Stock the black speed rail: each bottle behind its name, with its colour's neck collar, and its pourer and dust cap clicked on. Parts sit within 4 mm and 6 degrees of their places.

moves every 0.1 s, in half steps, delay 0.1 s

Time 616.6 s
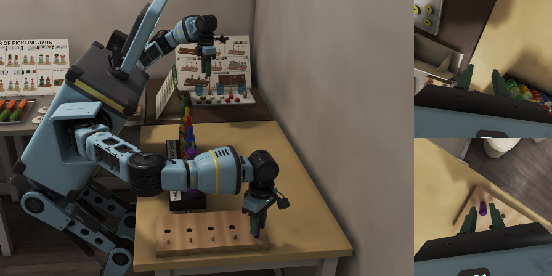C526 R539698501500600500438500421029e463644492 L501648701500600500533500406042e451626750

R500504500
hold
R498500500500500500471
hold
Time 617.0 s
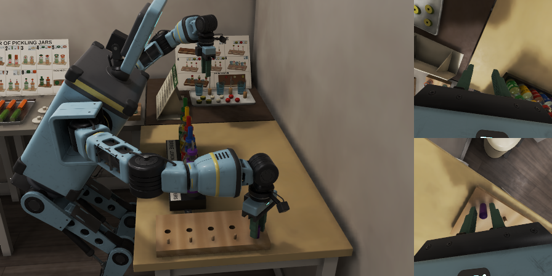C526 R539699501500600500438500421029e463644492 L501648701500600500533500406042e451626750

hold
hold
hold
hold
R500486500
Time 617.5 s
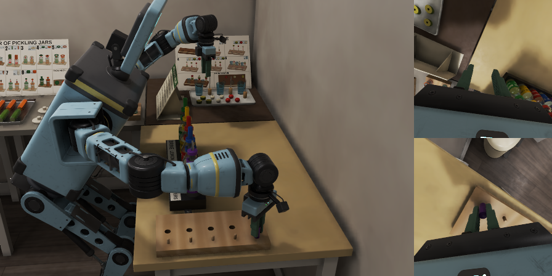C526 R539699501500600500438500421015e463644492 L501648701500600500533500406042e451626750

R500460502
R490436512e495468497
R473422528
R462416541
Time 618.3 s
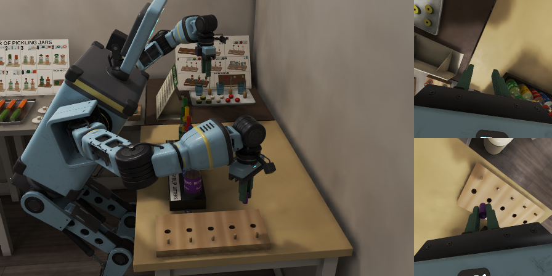C526 R527671514501600500438500421015e456633488 L501648701500600500533500406042e451626750

R443428561
R442432563e492470502
R439434568e495468505
R437438568e498466509
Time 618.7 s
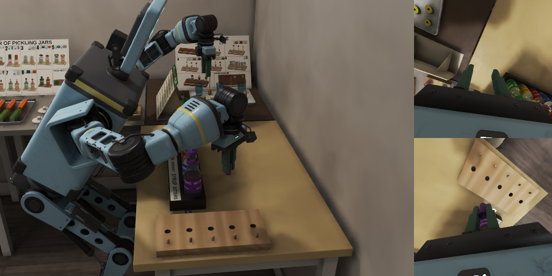C526 R515655527501600500438500421015e454627488 L501647701500600500533500406042e450626750

R435444571
R436452573500502502500
R434462573
R439478568
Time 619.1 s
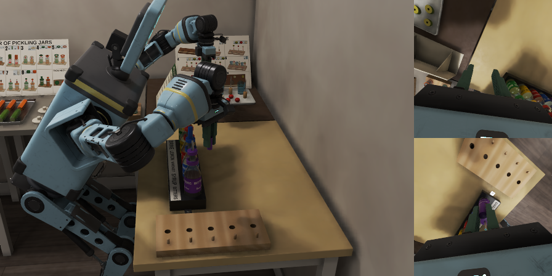C526 R500644543500600499437500422015e455620490 L501648701500600500533500406042e451626750

R446500556
R463510538
R485508517
hold
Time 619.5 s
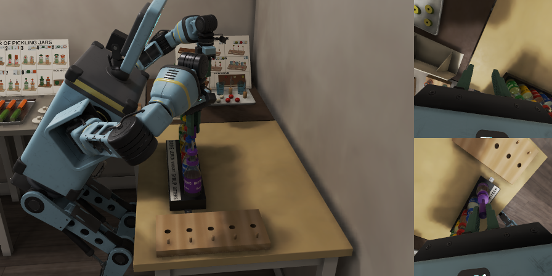C526 R490644553500600499437499422015e456619492 L501648701500600500533500406042e451626750

hold
R500500500
R500502500e493494497
R498508498
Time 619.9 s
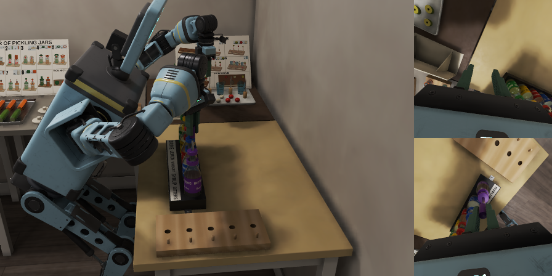C526 R491644553500600500437500422015e455618492 L501648701500600500533500406042e451626750

R498514498
R500520498
R500526500
R500530500
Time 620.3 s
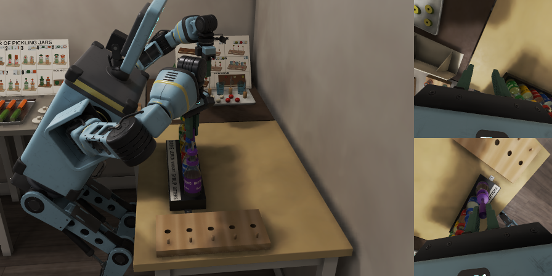C526 R490647553500600500437500422015e455620490 L501648701500600500533500406042e451626750

R500532500
R500532500
R500528500
R500524500
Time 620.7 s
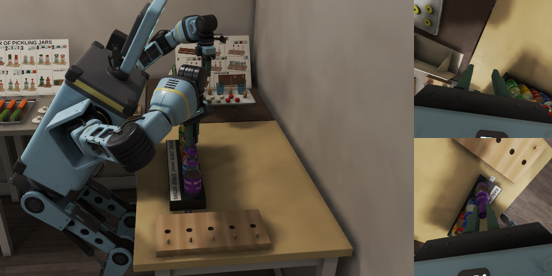C526 R490654553500600500437500422015e455623489 L501648701500600500533500406042e451626750

R498518500
R498520500
R500516500
R500506500
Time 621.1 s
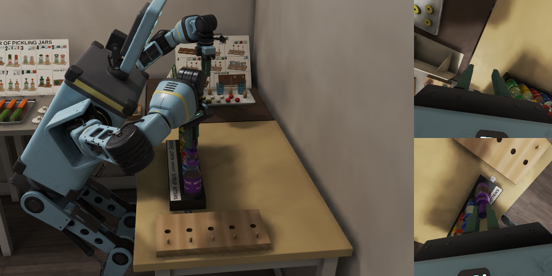C526 R490655553501600500437500422015e455624489 L500648701500600500533500406042e451626750

R500500500
hold
hold
R498500500500500500514
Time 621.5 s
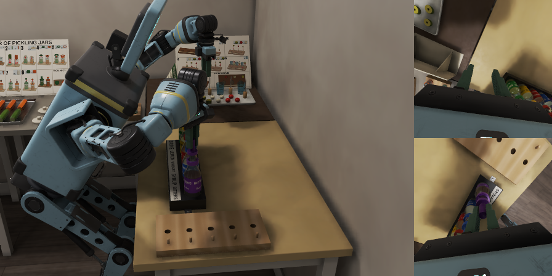C526 R490655553500600500437500422015e455624489 L501648701500600500533500406042e451626750

hold
hold
hold
R500494502
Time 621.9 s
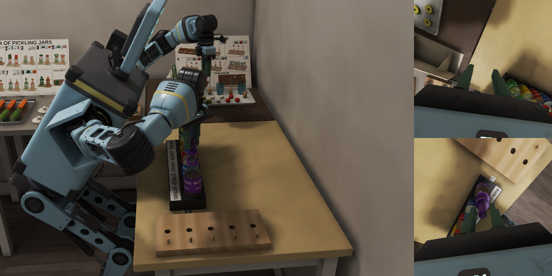C526 R490655553500600500437500422029e455624489 L501648701500600500533500406042e451626750

R500468502
R502438498e501470512
R506420482e497464513
R515418462500500500540e491472506
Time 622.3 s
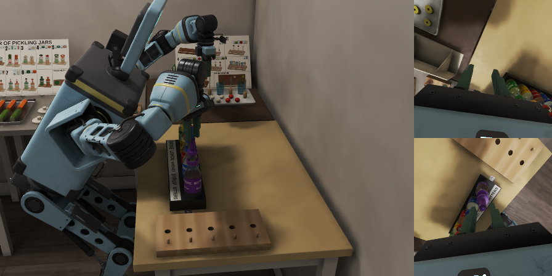C526 R491643552500600500437500422029e454619491 L501648701500600500533500406042e451626750

R523444434500500500540e478486490
R531476414498500500534e465494479
R530494418e465496479
R522498438e472496485
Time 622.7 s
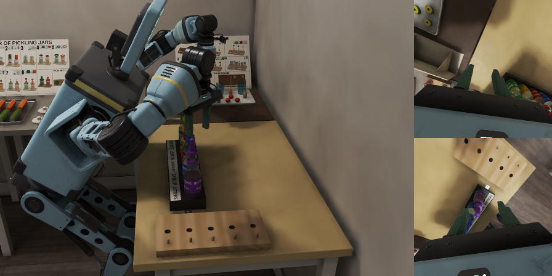C526 R496636536500600500437500422070e448616488 L501647701500600500533500406042e451626750

R511500467
hold
hold
hold
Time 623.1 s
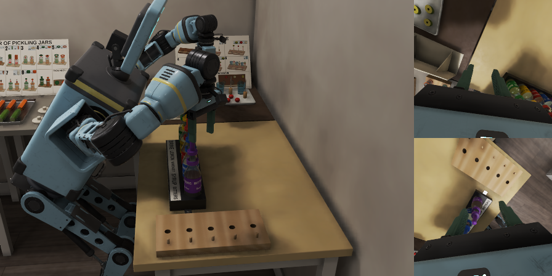C526 R498636531500600499437499422070e447616487 L501648701500600500533500406042e451626750

hold
hold
hold
hold
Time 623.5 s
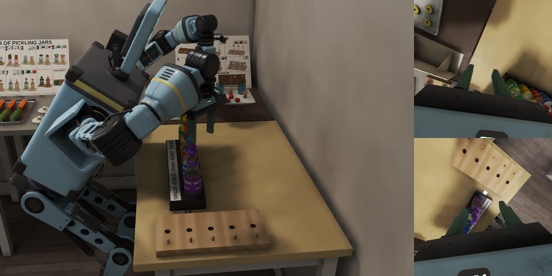C526 R498636531500600499437499422070e447616487 L501648701500600500533500406042e451626750

hold
hold
hold
hold
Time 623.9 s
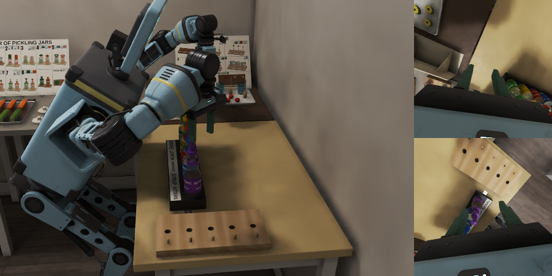C526 R498636531500600499437499422070e447616487 L501648701500600500533500406042e451626750

done
